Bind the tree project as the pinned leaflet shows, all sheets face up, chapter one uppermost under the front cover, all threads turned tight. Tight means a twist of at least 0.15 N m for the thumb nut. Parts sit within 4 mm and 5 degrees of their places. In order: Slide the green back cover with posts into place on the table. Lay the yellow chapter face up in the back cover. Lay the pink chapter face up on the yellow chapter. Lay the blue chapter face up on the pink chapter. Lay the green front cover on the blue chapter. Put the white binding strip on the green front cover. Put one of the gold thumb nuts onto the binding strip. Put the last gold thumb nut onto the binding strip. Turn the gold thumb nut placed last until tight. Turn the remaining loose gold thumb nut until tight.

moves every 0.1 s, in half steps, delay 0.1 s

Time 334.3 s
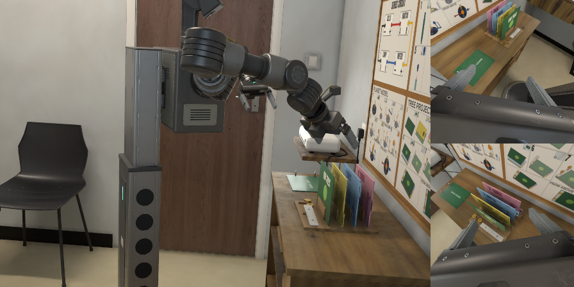C511 R589564597559566546566494426110e491503545 L549560734533565431408506461110e507518840

hold
R500494500 L500494500
R500480500e500482500 L500480500e500480500
R500464500e500464500 L500464500e500464500
R500454500e500454500 L498454501e500454500
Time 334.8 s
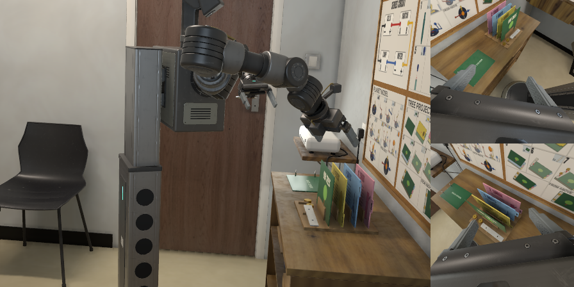C511 R590562597559566546566494426110e491502545 L549557734533565431408506461110e507517840

R498456501e500456500 L498456501e500456500
R500464500e502462499 L500466500e500464500
L500484500
R500496500
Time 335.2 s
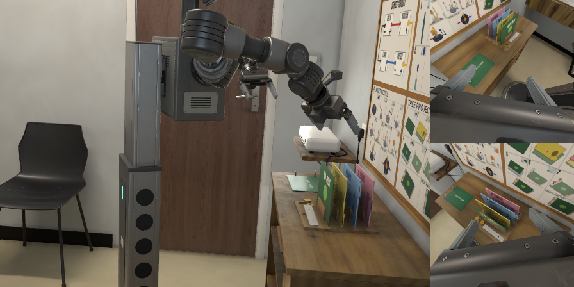C511 R589554597559567546566494426110e491493545 L549549734533565431408506461110e507508840

hold
hold
hold
hold
B500500497
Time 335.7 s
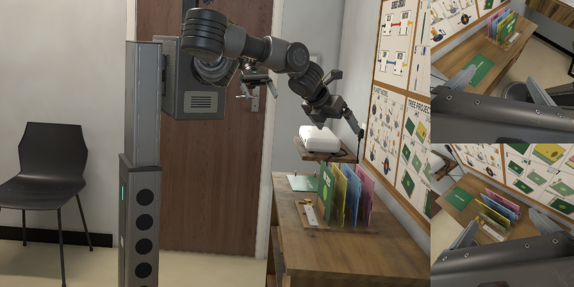C511 R589554597559566546566494426110e491492545 L549549734533565431408506461110e507507840

B500500492
B500500485
B500500478
R499500498 B500500472
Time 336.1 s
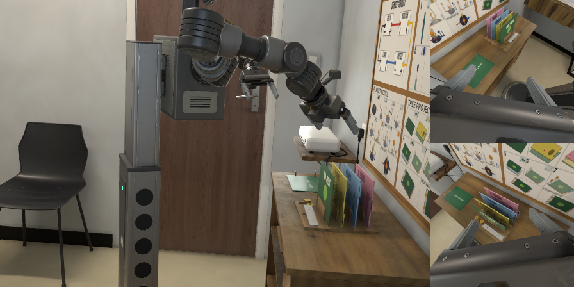C511 R587554595560567545565494424110e487492544 L550549732531565431407506463110e510507840

L500500497 B500500467
R499500498 B500500462
B500500456
B500500451
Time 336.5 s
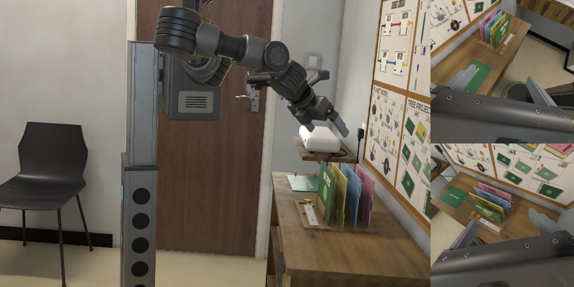C511 R577554583564567539557494418110e473492543 L553549723525565428404506472110e524507834

B500500445
R499500498 B500500441
B500500437
B500500433
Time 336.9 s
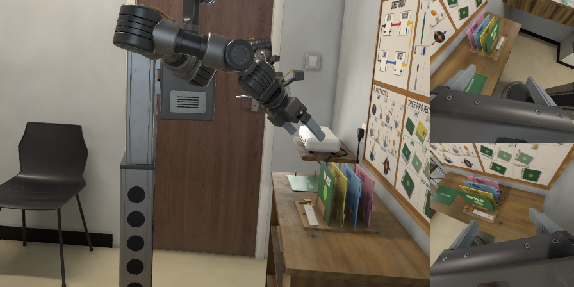C511 R558554566569567528543494410110e449492543 L557550709513565425401506488110e546507823

B500500429
B500500425
R497498500 L499498498 B500500423
B500500421
